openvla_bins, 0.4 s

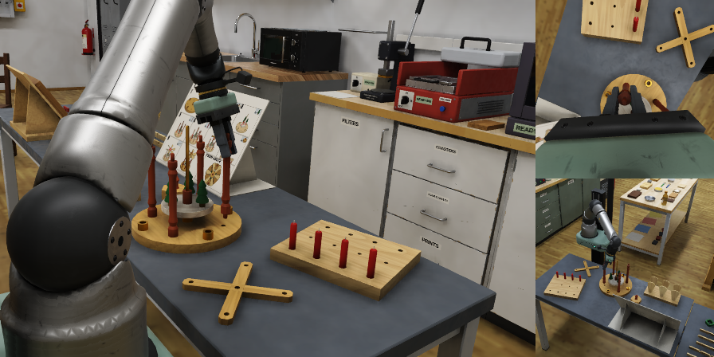R -87 -62 1110, 24 95 18, -40 27 -88, 19. Base. Camera 494, 5 -95 -31

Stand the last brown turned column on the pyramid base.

123 134 131 128 128 128 0 128 128 128
